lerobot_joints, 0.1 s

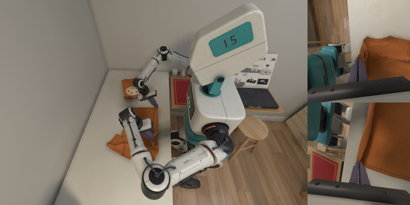R joints 95 38 -107 102 -65 90 -34, 334 -175 826, -46 -3 -89, 88 8 -46, 3. L joints 103 36 -101 102 124 -94 -18, 337 137 909, -45 -4 -89, 88 13 -45, 2. Torso joints 288. Base. Camera 309 506 1675, 4 -64 -77, -100 -8 1
{"right_j1.pos": 95.2, "right_j2.pos": 38.2, "right_j3.pos": -107.1, "right_j4.pos": 102.3, "right_j5.pos": -65.4, "right_j6.pos": 90.4, "right_j7.pos": -34.5, "right_grip.pos": 3, "left_j1.pos": 102.7, "left_j2.pos": 36.2, "left_j3.pos": -101.3, "left_j4.pos": 102.1, "left_j5.pos": 124.4, "left_j6.pos": -94.0, "left_j7.pos": -18.0, "left_grip.pos": 2, "t1.pos": 287.9, "forward.pos": 0.0, "left.pos": 0.0, "turn_left.pos": 0.0}

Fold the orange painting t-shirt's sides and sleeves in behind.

{"right_j1.pos": 95.8, "right_j2.pos": 39.7, "right_j3.pos": -107.1, "right_j4.pos": 105.9, "right_j5.pos": -66.6, "right_j6.pos": 89.2, "right_j7.pos": -32.5, "right_grip.pos": 0, "left_j1.pos": 103.7, "left_j2.pos": 39.5, "left_j3.pos": -101.1, "left_j4.pos": 112.1, "left_j5.pos": 123.6, "left_j6.pos": -90.3, "left_j7.pos": -12.2, "left_grip.pos": 0, "t1.pos": 288.2, "forward.pos": 0.0, "left.pos": 0.0, "turn_left.pos": 0.0}
